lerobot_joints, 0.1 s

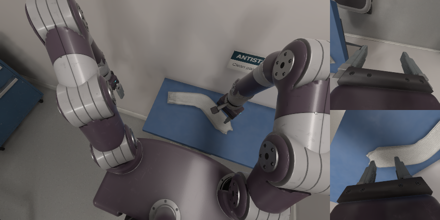R joints -10 23 29 109 2 19 44, 390 -126 887, 1 1 -100, 57 82 1, 52. L joints 40 23 25 108 0 24 -40, 324 412 905, 0 0 -100, 0 100 0, 94. Torso joints 711. Base. Camera 2 22 1567, 43 15 -89, 33 -94 0
{"right_j1.pos": -10.3, "right_j2.pos": 22.7, "right_j3.pos": 28.7, "right_j4.pos": 108.6, "right_j5.pos": 1.9, "right_j6.pos": 19.5, "right_j7.pos": 43.5, "right_grip.pos": 56, "left_j1.pos": 40.3, "left_j2.pos": 22.7, "left_j3.pos": 25.3, "left_j4.pos": 107.9, "left_j5.pos": 0.1, "left_j6.pos": 24.3, "left_j7.pos": -40.4, "left_grip.pos": 100, "t1.pos": 711.5, "forward.pos": 0.0, "left.pos": 0.0, "turn_left.pos": 0.0}

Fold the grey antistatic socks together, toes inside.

{"right_j1.pos": -6.2, "right_j2.pos": 21.4, "right_j3.pos": 29.3, "right_j4.pos": 110.5, "right_j5.pos": -0.1, "right_j6.pos": 18.6, "right_j7.pos": 46.3, "right_grip.pos": 56, "left_j1.pos": 40.2, "left_j2.pos": 22.6, "left_j3.pos": 25.3, "left_j4.pos": 107.9, "left_j5.pos": 0.0, "left_j6.pos": 24.3, "left_j7.pos": -40.2, "left_grip.pos": 100, "t1.pos": 711.5, "forward.pos": 0.2, "left.pos": 0.1, "turn_left.pos": 0.0}
